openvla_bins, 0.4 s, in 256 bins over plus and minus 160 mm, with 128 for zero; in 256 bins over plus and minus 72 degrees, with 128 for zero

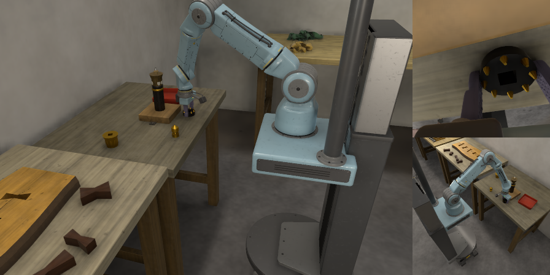R -89 -109 1454, 4 87 49, 33 -47 82, 55. Base. Camera 1419, -3 -87 -49

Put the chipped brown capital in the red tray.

128 128 128 128 128 128 246 128 128 128
